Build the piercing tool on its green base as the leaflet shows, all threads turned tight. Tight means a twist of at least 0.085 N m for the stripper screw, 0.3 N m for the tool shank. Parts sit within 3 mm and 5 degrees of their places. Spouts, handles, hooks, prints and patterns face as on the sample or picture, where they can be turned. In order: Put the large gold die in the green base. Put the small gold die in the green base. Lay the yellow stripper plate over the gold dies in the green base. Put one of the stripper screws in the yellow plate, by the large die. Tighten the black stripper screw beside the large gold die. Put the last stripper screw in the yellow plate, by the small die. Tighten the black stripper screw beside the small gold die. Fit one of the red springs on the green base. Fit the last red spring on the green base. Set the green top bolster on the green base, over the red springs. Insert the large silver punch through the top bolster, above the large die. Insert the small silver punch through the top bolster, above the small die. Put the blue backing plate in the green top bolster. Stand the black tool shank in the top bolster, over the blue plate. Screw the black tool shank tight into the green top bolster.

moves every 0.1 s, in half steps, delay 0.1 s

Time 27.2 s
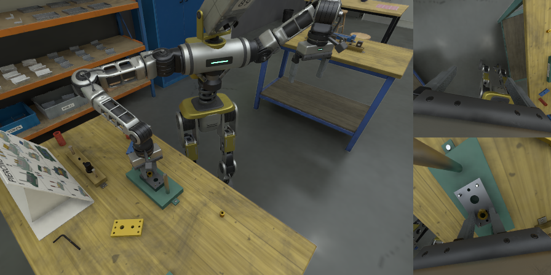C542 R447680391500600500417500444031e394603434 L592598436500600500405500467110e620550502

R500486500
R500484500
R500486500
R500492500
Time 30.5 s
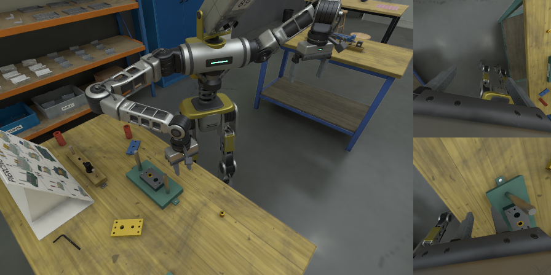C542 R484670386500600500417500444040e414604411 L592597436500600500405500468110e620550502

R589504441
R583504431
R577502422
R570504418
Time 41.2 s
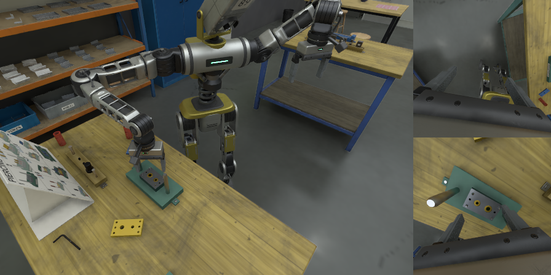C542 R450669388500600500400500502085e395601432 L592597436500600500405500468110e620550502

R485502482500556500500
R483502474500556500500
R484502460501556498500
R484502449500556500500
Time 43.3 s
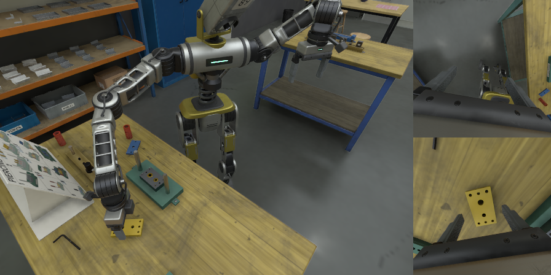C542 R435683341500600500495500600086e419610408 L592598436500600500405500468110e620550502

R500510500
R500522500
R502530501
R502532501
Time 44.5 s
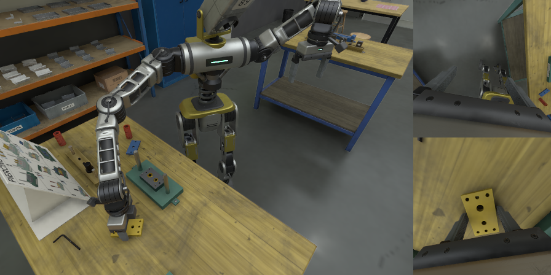C542 R435692341500600500495500600066e421613408 L592598436500600500405500468110e620550502

R500500500500500500490
R500500500500500500490
R500500500500500500490
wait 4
R500486500
R500468500
R501436498
R503408499
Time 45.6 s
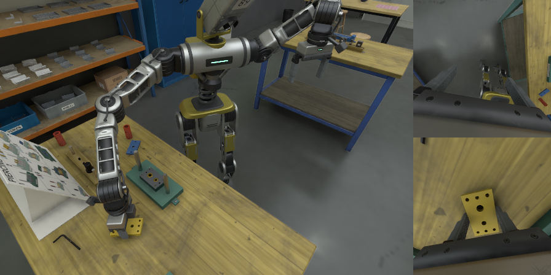C542 R435690341500600500495500600058e420612408 L592598436500600500405500468110e620550502

R505394503
R511392509500502500500
R532404521500506500500
R553420536500508500500
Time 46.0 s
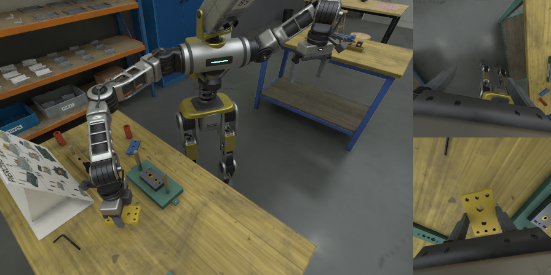C542 R436668342500600500495500600058e415604410 L592598436500600500405500467110e620550502

R572444550500510500500
R584466558500512500500
R590478561500512500500e498488499
R592480560501512498500e506490494
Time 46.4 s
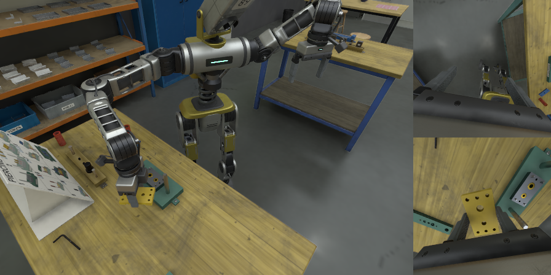C542 R451656352499600500503500600058e412600413 L592598436500600500405500468110e620550502

R591480562501514498500e515492490
R590480561501514498500e521492485
R584482558500512500500e525492482
R576482552500510500500e527492481
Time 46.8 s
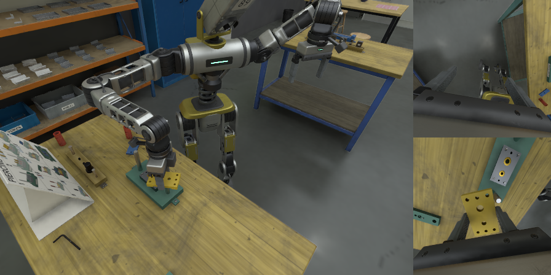C542 R468653363500600500512500599058e414598411 L592598436500600500405500468110e620551502

R555486537501508498500
R533490522
R515494509500502500500
hold
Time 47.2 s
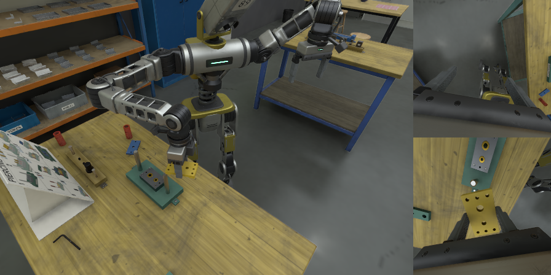C542 R482650373500600500519500598058e419597408 L592598436500600500405500468110e620551502

hold
hold
B499500497
B499500486
R499496502 B500500472
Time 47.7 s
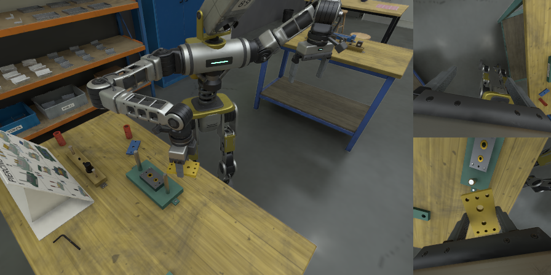C542 R483650374500600500520500598058e419596408 L591598436500600500405500468110e620551502

L498500499 B501500458
R497498501 B500500447
L498500499 B500500437
B500500431
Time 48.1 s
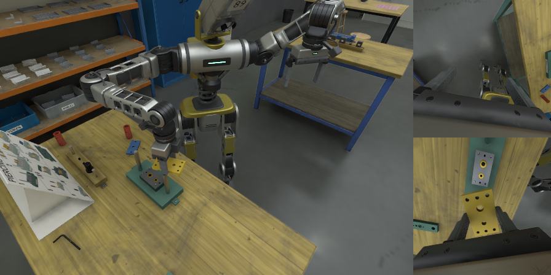C542 R468650378500600500531500595058e408597419 L583598426500600500402500479110e619551488

R499496502 B500500428
L500500500 B500500429
B500500433
B500500439
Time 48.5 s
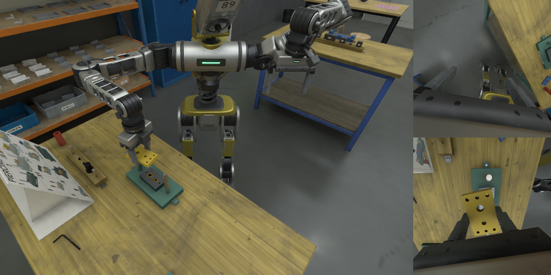C542 R442650389500600500551500586058e393597442 L565598411500600500400500501110e614550464

B500500448
B500500460
R503496499 B500500473
L503500502 B500500488
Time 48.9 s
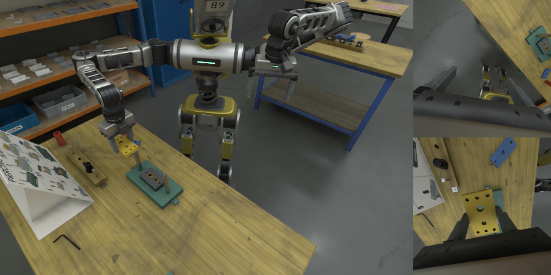C542 R425650401500600500564500577058e385597461 L550598403500600500401500517110e606550448

R504496498
hold
hold
hold
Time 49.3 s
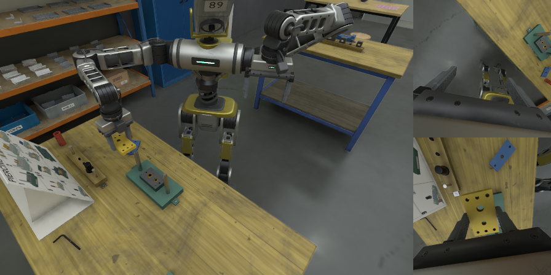C542 R423650402500600500565500576058e384597463 L548598402500600500402500519110e606551446

R500488500
R505476499
R516468493
R527470486
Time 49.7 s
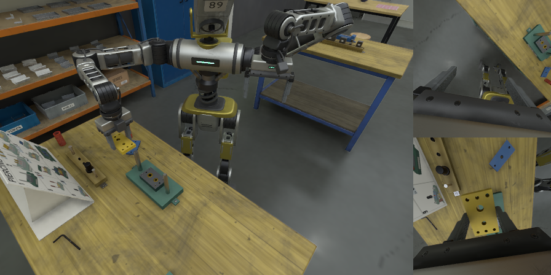C542 R423648402500600500565500576058e385596463 L548598403500600500402500519110e606551446

R549488476
R571506463
R581520458
R580528460
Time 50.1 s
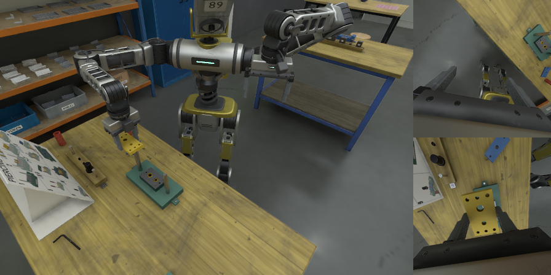C542 R434646397500600500565500576058e390595454 L548598403500600500402500519110e606551446

R569544467
R554560472
R531578484
R512586496
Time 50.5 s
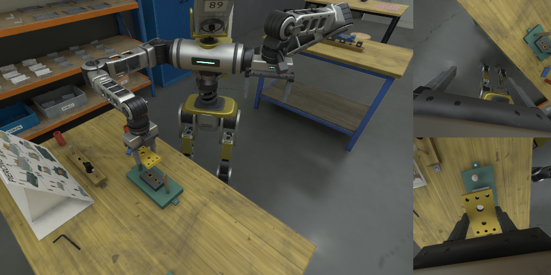C542 R449656389499600500565500576058e401599443 L548598403500600500402500519110e606551446

R502574501
R499558502
R500536500
R499522502
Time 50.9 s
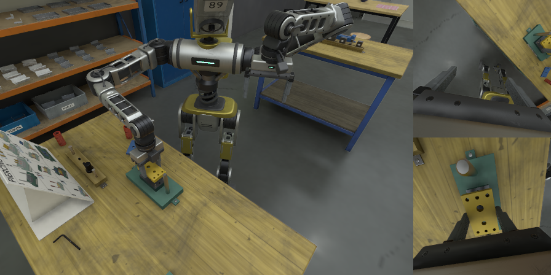C542 R450671388500600500566500576058e403607442 L548598402500600500402500519110e606551446

hold
hold
R500496500
hold
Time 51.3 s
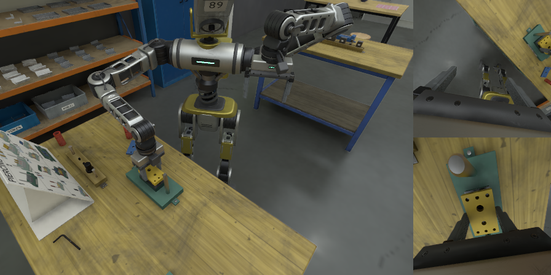C542 R450676389500600500565500576058e403609442 L548598402500600500402500519110e606551446

hold
R498500499501500498500
R498506499
R498510499
R499512502e500500500
R502512501
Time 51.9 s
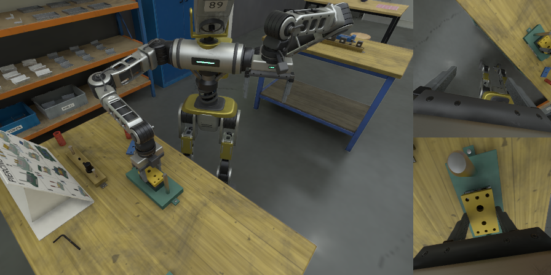C542 R450677388500600500565499576058e403610442 L548598402500600500402500519110e606551446

R500510500498500499500
R500506500
hold
hold
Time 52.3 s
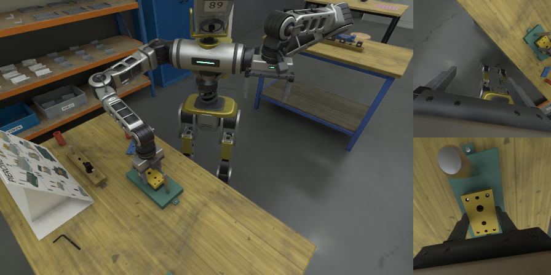C542 R450680388501600500565500576058e404610442 L548598402500600500402500519110e606551446

hold
R500500500500500500516
hold
hold
hold
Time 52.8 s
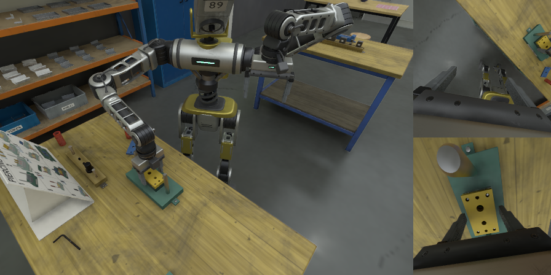C542 R450680388500600500565500576074e404610442 L548598403500600500402500519110e606551446

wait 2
R499488502
R499472502
R500444500
R500420500
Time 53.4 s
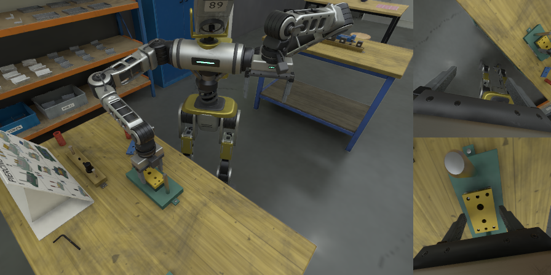C542 R450677388500600500566500576074e403609442 L548598403500600500402500519110e606551446

R500402500
R493400503500498500500
R468416511500492500500
R441442521500484500460
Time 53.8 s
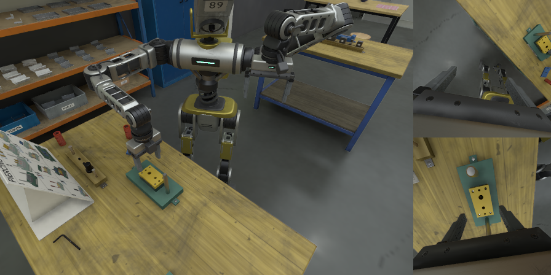C542 R449658389500600499565500576074e401600443 L548598403500600500402500519110e606551446

R419478526500478500460
R405506529500476500460
R402522532502474501500
R402524532502474501500e457506563
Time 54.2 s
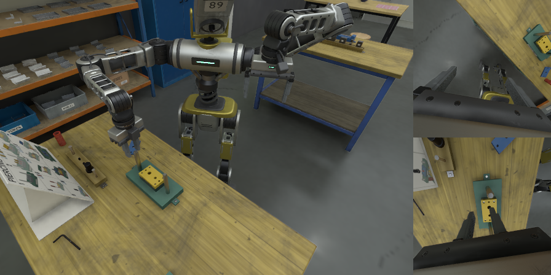C542 R433651394500600499553500585032e391598453 L548598403500600500402500519110e606551446

R402524532502474501500e460504562
R402526532500474500500e466504564
R402526532500474500500
R400524531500472500500
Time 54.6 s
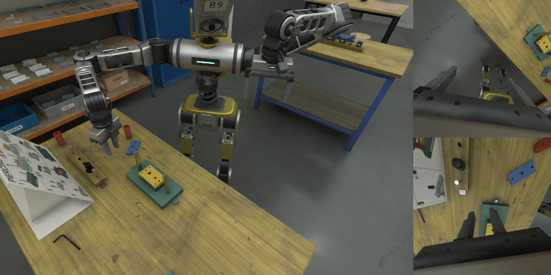C542 R414656400500600500538500593032e382599467 L548598403500600500402500519110e606551446

R400524531500472500500
R401524534502474501500
R402522532501474503500
R403524530499474502500
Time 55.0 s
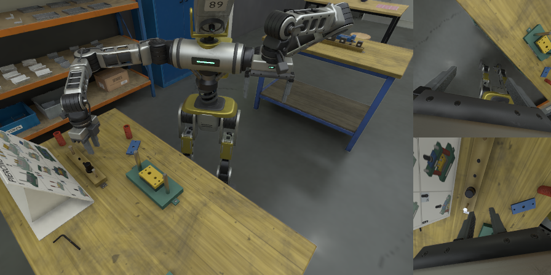C542 R389662408501600500516500599032e378601479 L548598403500600500402500519110e606550446

R405528529500474500500
R415536528500476500500
R442544519500484500500
R469550509499492502500
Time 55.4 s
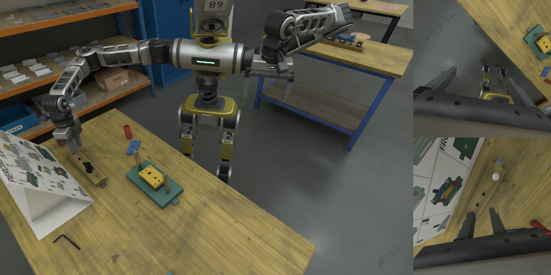C542 R369668415501600500497500600032e377602485 L548598403500600500402500519110e606550446

R489540503499496502500
R497528501
R500514500
hold
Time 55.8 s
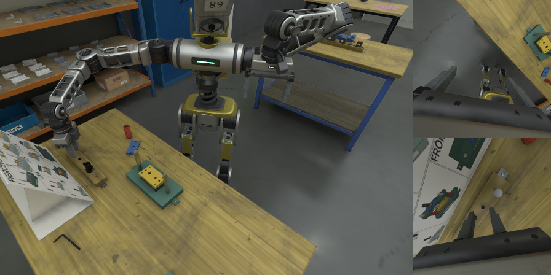C542 R365677416500600500493500600032e377605485 L548598403500600500402500519110e606550446

hold
hold
hold
R502510501
R502522504
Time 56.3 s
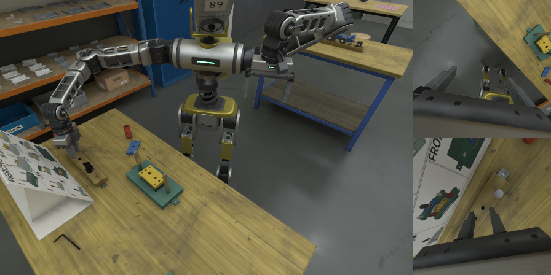C542 R365678416500600500493500600032e377605485 L548598403500600500402500519110e606550446

R501530503
R500530500
R501524498
R500516500
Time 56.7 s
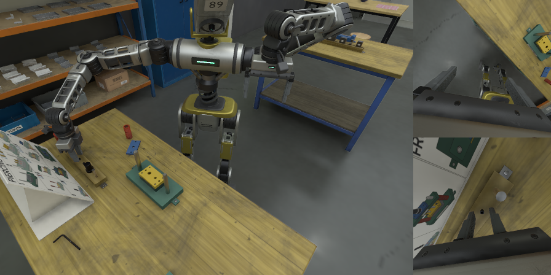C542 R365684416500600500493500600032e377606484 L548598403500600500402500519110e606550446

R500508500
hold
hold
R500500500502500501468
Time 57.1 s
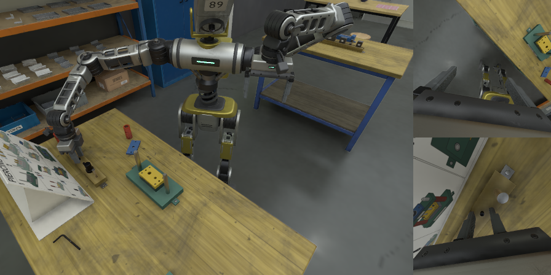C542 R365685416500600500493500600032e377607484 L548598403500600500402500519110e606550446

hold
R500500500500500500500
hold
hold
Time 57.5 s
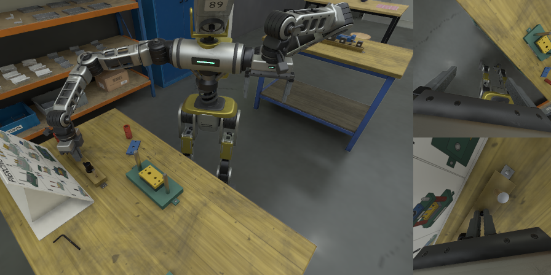C542 R365685416500600500493500600009e377607483 L548598403500600500402500519110e606550446

hold
R500488500
R500472500
R503448499
R507428497500496500500e496476511
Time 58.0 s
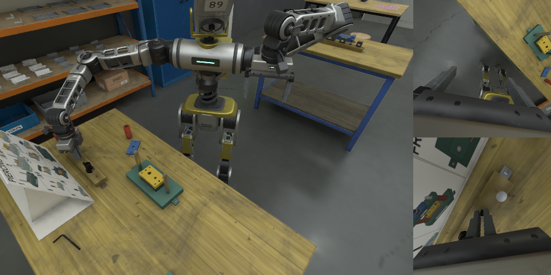C542 R365683416500600500493500600009e377606484 L548598403500600500402500519110e606550446

R525420494500484500500e496474507
R549424488501472498500e498478499
R572442480501460498500
R587460475500450500500
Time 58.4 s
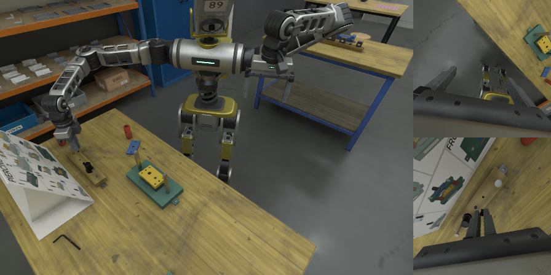C542 R369668415500600500485500599009e376601486 L548598403500600500402500519110e606551446

R594470472500444500500
R595472473500444500500
R595474473500444500500
R595474473500444500500
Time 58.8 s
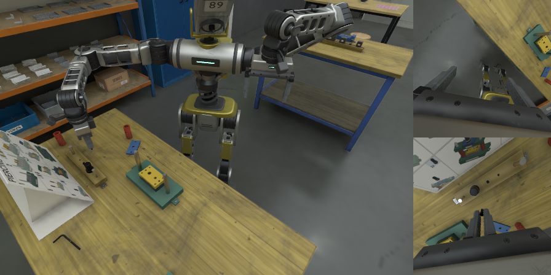C542 R391659409500600500444500583009e378600480 L548598403500600500402500519110e606551446

R595472473501446498500
R595472473501446498500e524486444
R595472473500444500500e527486439
R595474473500444500500e531488441
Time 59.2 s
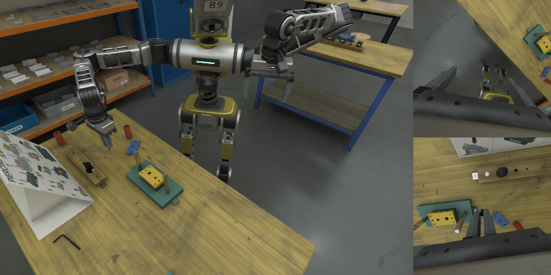C542 R412653403500600500415500553009e382598469 L548597403500600500402500519110e606550446

R594474475500446500500e537486438
R593478474500446500500
R583502478501452498500
R570530481499460497500
